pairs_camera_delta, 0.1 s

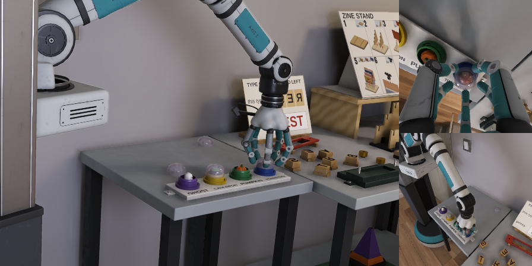R 181 70 1815, -8 96 26, 96 1 27, 54, tips 0 -36 147, 33 -11 147, 20 28 146, -20 28 146, -33 -11 146. Base. Camera 1427, 8 -96 -26

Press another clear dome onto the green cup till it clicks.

position x=+0 y=-1 z=+0 grip=+2 thumb thumb_x=+0 thumb_y=+0 thumb_z=+0 index index_x=+0 index_y=+0 index_z=+0 middle middle_x=+1 middle_y=+1 middle_z=+0 ring ring_x=-1 ring_y=+1 ring_z=+0 little little_x=+0 little_y=+0 little_z=+0
